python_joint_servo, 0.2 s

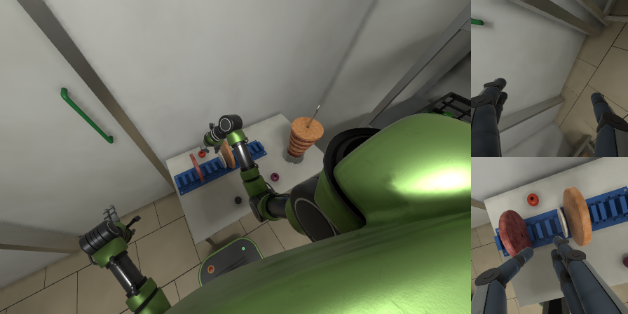R joints 2 14 112 40 -99 110, 581 -172 268, 27 -2 -96, -20 -98 -4, 28, tips 0 -34 146, 12 14 157, -12 9 156. L joints 16 -13 124 0 -100 0, 478 335 182, 74 22 -64, -61 -18 -77, 126, tips 0 75 145, 12 -74 147, -12 -74 147. Torso joints 648. Base. Head -29 56. Camera 96 -34 922, 49 -27 -83, -48 -88 0
right.servo_j([0.038, 0.237, 1.953, 0.690, -1.734, 1.914])
right.gripper.move(0.028)
right.move_thumb(0.000, -0.034, 0.146)
right.move_index(0.012, 0.014, 0.157)
right.move_middle(-0.012, 0.009, 0.156)
left.servo_j([0.279, -0.232, 2.158, -0.003, -1.740, 0.004])
left.gripper.move(0.126)
left.move_thumb(0.000, 0.075, 0.145)
left.move_index(0.012, -0.074, 0.147)
left.move_middle(-0.012, -0.074, 0.147)
torso.move(0.648)
base.move(0.000, 0.000, 0.000)
head.move(-0.499, 0.971)

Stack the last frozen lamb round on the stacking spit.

right.servo_j([-0.153, 0.328, 1.783, 0.531, -1.732, 1.923])
right.move_index(0.012, 0.015, 0.157)
right.move_middle(-0.012, 0.015, 0.156)
left.servo_j([0.280, -0.233, 2.158, -0.002, -1.740, 0.002])
